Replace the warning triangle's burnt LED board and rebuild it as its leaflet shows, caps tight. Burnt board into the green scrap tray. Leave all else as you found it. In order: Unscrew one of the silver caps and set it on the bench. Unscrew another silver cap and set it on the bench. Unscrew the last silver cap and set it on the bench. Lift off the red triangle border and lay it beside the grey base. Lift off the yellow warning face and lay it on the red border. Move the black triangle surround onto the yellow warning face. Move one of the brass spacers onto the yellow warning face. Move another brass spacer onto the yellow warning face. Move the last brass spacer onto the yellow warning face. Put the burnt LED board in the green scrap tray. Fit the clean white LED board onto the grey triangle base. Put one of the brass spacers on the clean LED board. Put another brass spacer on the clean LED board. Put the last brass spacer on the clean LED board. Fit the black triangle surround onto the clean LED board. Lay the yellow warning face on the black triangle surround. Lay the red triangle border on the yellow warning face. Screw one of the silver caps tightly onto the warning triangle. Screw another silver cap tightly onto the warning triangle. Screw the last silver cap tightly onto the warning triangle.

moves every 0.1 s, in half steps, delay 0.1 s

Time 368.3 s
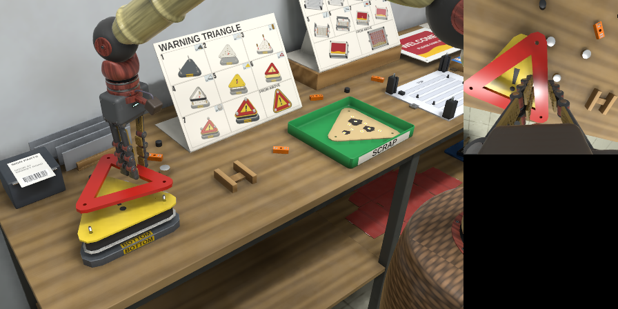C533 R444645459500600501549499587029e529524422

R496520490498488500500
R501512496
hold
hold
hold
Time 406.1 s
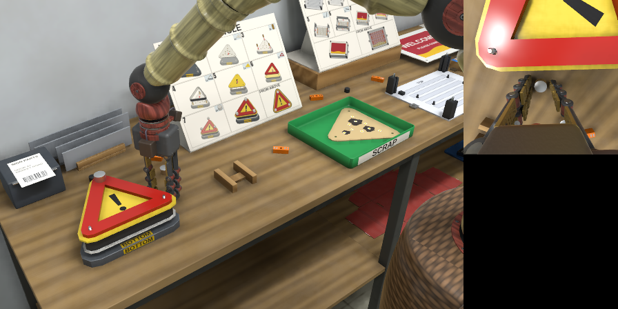C533 R457670469500600500408500540033e529534431

R502498500
hold
hold
hold
R502498500500500502504
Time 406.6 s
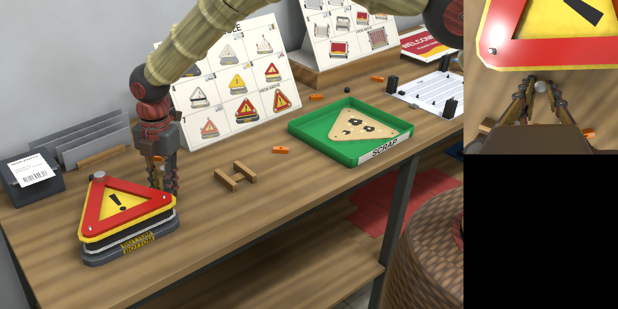C533 R457670469500600500408501540024e529534431

hold
hold
R504482499
R504464499
R502436500
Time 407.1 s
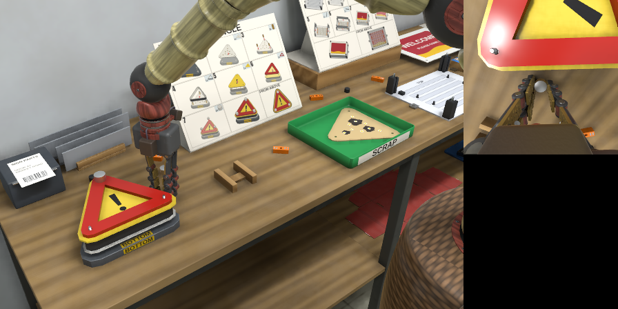C533 R457667469500600500408500540024e530532430

R502414500
R500402498500498500500
R498404490500492498500
R488428476500476498500
R475454458500460498500
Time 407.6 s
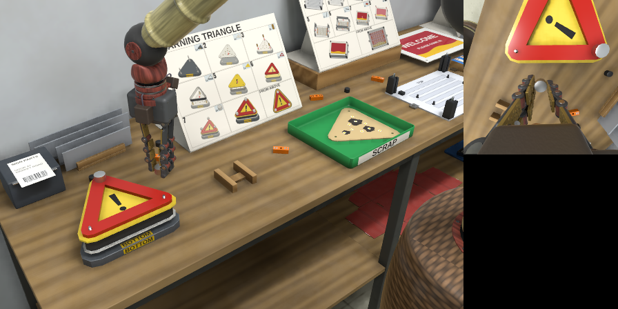C533 R456646467499600500405499532024e536520426

R463480437500440498500
R454490423500424500500
R451494413498416502500
R448494409498414502500
R448492409498412502500
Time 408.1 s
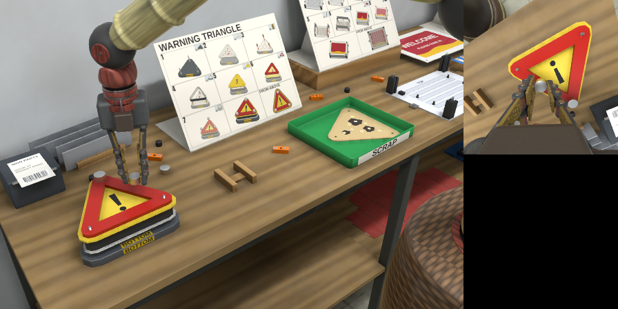C533 R443643447500600500406500467024e530522416

R448494411498412500500
R451496417498418500500
R456496422498426500500
R465500437498440502500
R476506453498454502500
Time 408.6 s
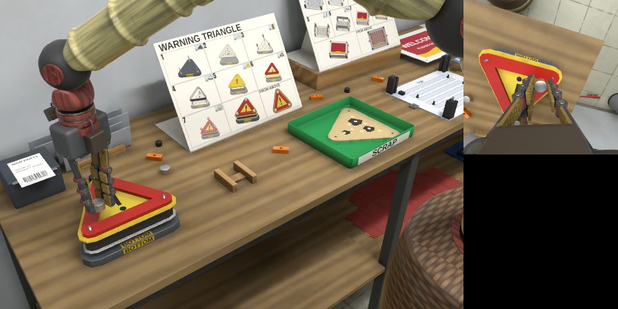C533 R430643427501600500449501414024e522527406

R490518475498474502500
R496520490500490502500
R502514500
hold
R504496499
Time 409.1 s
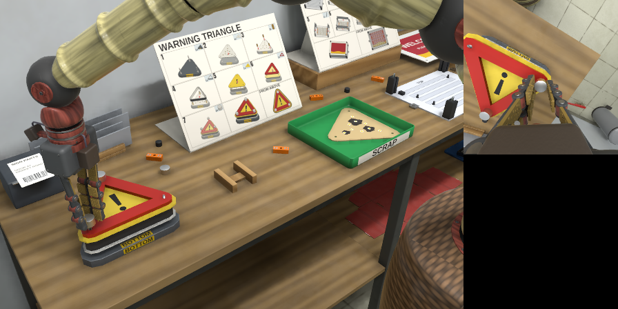C533 R428648424500600500460500408024e520529405

hold
hold
hold
R502498502
R502502502
R502506500
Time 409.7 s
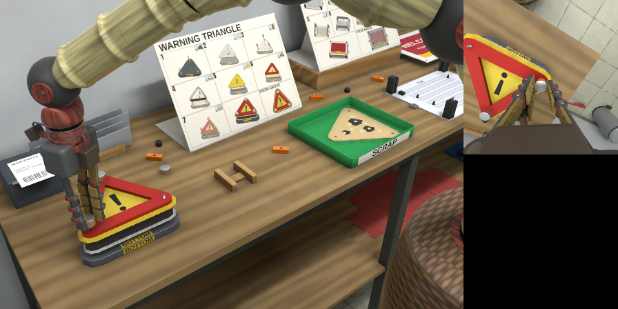C533 R428648424500600500460500408024e520529405

R504508499
R504506499
R504504499
R504502499
hold
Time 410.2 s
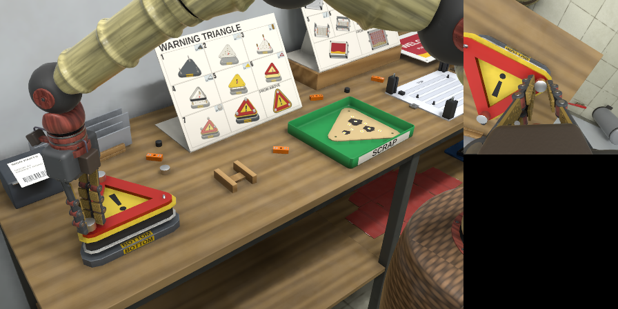C533 R428651424500600500460500408024e520531405

hold
R504498499500546500500
R504498499500594500500
R504498499500614500500
R504498499500614500500
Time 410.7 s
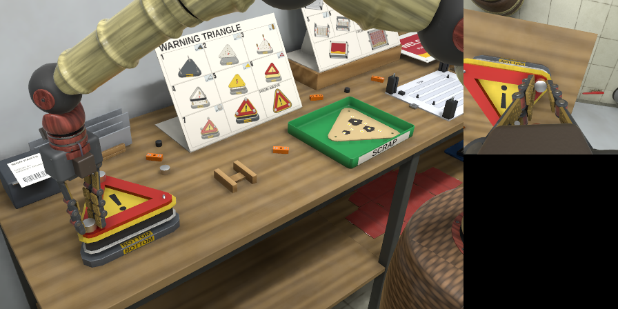C533 R428651424500600500419500441024e519531405

R504498499500616500500
R504498499500616500500
R504498499500616500500
R504498499500616500500
R504498499500616500500
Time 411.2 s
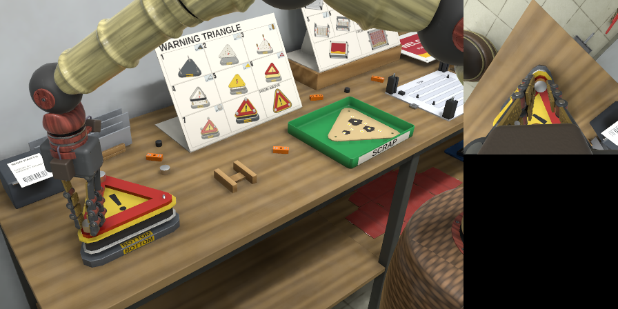C533 R428651424500600500405500531024e520531405

R504498499500616500500
R504498499500616498500
R504498499500616498500
R504498499502616500500
R504498499502614500500
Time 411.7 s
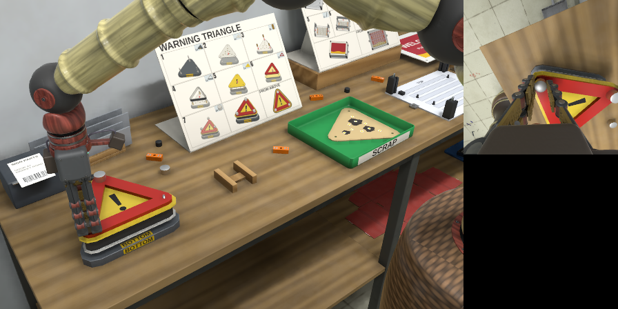C533 R428651424500600500490500599024e520531405

R504498499500614500500
R504498499500616500500
R504498499500616500500
R504498499500616498500
R504498499500616498500
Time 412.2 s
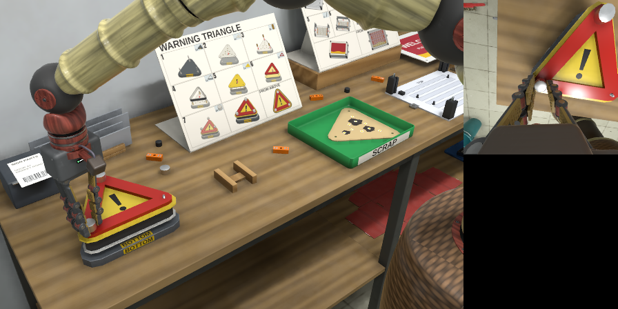C533 R428651424500600500581500559024e520531405

R504498499500616500500
R504498499502616500500
R504498499502616500500
R504498499500616500500
R504498499500616500500
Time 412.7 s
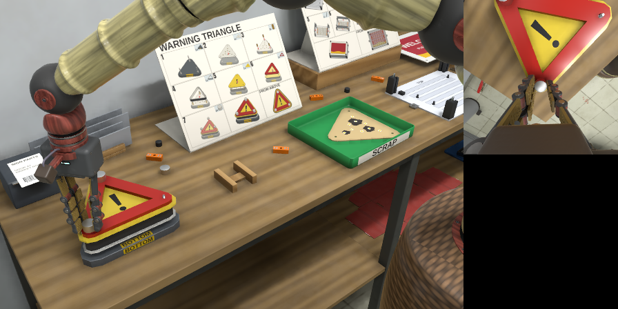C533 R428651424500600500591500459024e520531405

R504498499500616500500
R502498500500616498510
R502498500500614498509
R504498499500600500500
R504498499500524500500
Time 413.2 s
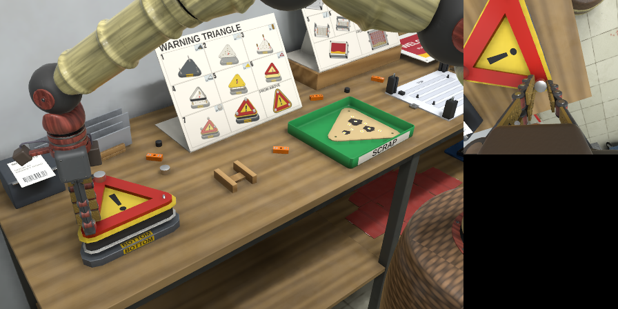C533 R428651424500600500514500401028e519531405

R502494500500438500500
R502494500500392502500
R502496500500384502500
R504496499500384500500
R502494500500384500500
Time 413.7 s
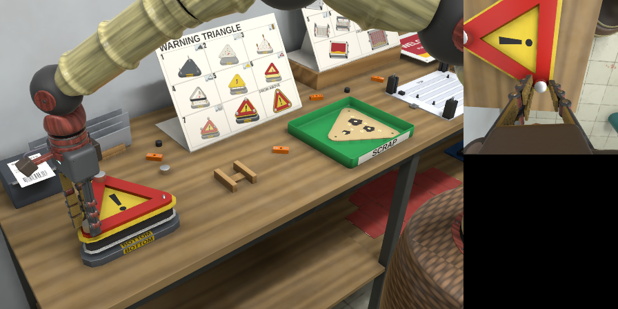C533 R428651424500600500575500434033e519531405

R504494499498384500500
R504496499498384500500
R504496501500384500500
R502496500500384500500
R502496500500386500500
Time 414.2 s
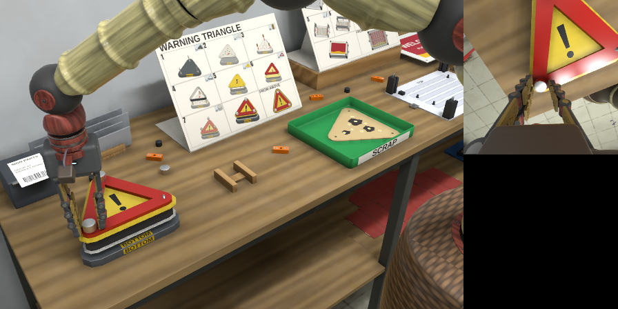C533 R428651424500600500591500542033e519531405

R502496500498386500500
R504496499498384500500
R504496499500384502500
R504496499500384502500
R504496499500384500500
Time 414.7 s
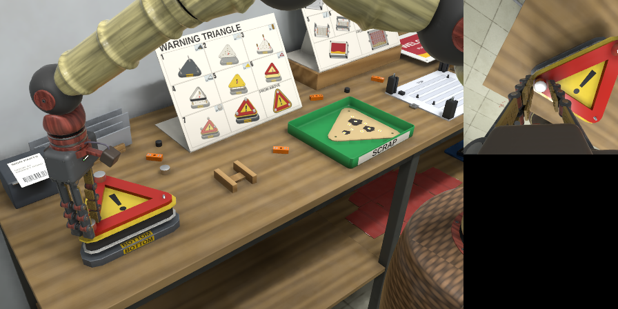C533 R428651424500600500509500600033e520531405

R502494500500384500500
R502496500500384500500
R502496500498386500500
R504496499498386500500
R504496499500384500500
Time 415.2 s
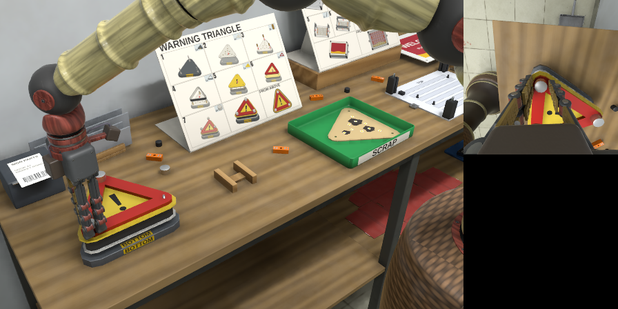C533 R428651424500600500419501558033e519532405

R504496499500384502500
R502496500500384502500
R504496501498384500500
R504496499500384500500
R502496500500386500484
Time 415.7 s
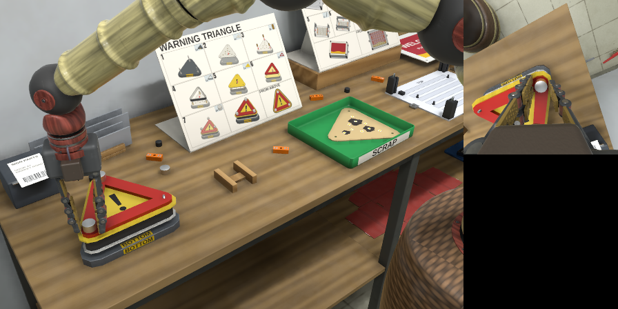C533 R428651424500600500409500458033e519531405

R502494498500386500500
R504494499498392500500
R504496499498430500500
hold
R502496500500496502500
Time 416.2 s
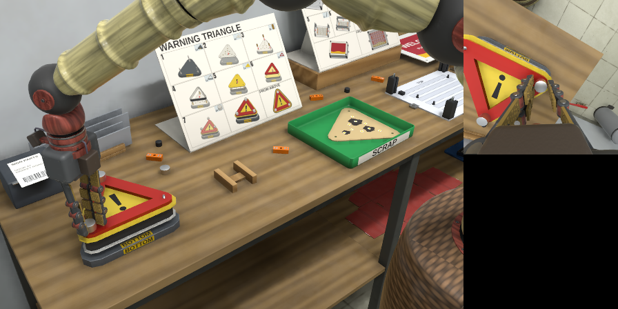C533 R428651424501600500460500408025e519532405

hold
hold
hold
R502496500500546500504
R502496500500594500500
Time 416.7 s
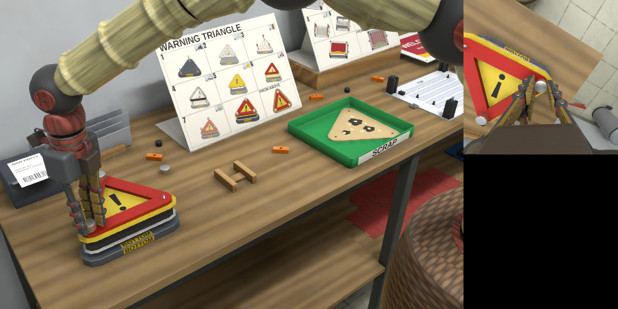C533 R428651424500600500457500409024e519531405

R502496500500614500500
R504496501500616500500
R504496501502616500500
R504496501502616500500
R504496499500616500500
